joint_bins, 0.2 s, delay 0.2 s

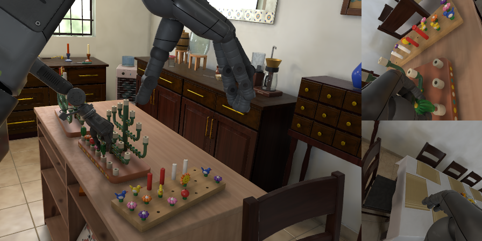R joints 116 54 -63 90 -96 109 -146, 438 -319 535, 0 0 -100, 100 0 0, 96, tips 15 -12 123, 21 106 124, 4 106 125, -13 107 122, -28 104 102. L joints 50 109 -85 116 111 -17 -51, 291 484 90, 13 16 -98, -82 57 -1, 10, tips 15 -29 124, 15 -63 126, 6 -45 63, -10 -43 56, -22 -42 51. Torso joints 373. Base. Camera 352 -688 637, 19 92 -34, 98 -17 8

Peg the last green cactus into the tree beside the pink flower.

128 128 128 128 128 128 128 255 128 128 128 128 128 128 128 128 128 128 128 128 128 128 128 128 126 126 127 128 130 127 0 128 128 128 128 128 128 128 128 128 128 128 128 128 128 128 128 128 128 128
